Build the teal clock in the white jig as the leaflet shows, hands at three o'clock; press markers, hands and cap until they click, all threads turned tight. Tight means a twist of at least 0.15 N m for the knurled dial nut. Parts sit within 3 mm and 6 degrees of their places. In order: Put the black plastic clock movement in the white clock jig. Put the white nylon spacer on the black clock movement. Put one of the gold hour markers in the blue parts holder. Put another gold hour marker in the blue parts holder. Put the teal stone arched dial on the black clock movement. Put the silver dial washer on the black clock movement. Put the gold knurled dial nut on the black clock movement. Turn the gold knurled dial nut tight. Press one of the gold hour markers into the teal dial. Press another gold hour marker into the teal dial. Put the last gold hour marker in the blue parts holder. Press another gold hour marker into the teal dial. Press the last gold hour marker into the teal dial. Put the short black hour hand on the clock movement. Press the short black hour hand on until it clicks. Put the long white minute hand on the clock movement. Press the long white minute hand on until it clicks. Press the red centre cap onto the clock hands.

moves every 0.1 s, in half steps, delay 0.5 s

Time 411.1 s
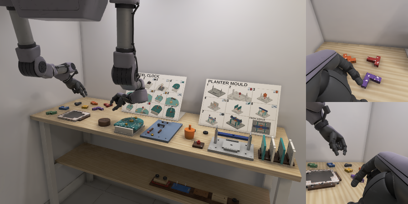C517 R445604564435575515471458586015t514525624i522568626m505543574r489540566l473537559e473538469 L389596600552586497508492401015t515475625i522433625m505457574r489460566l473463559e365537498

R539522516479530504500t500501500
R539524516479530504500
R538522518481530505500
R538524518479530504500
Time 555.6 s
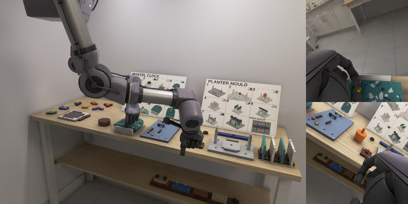C517 R533611441488599503543502590014t515527608i523567610m505543574r489540566l473537559e456536417 L467620528484599499483499599002t515467608i522444610m505456566r488459558l473462554e406535534

L495510501
L493510500
L493512500
hold
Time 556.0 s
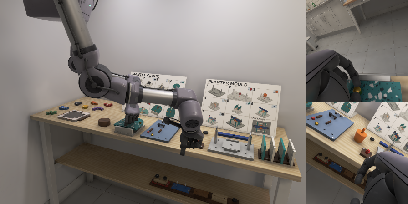C517 R533611441488599503543502590014t515527608i523567610m505543574r489540566l473537559e456536417 L467620528484599499483499599002t513466607i522443610m505455563r488458556l472461552e406535534

hold
L495508501t507480490i499520486
L496506500t507482492i499518488
L497504501t507484493i499517489
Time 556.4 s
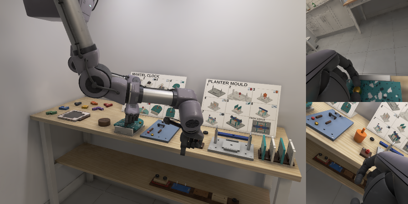C517 R534611441488599503543502590014t515527608i523567610m505543574r489540566l473537559e456536417 L467620528484599499483499599002t513466607i522443610m505455563r488457556l472460551e406535534

L498502499t505488495i499513493
Lt502496499i500505498
Lt500500499i500499500
Lt500501500
Li500498500
Lt500501500
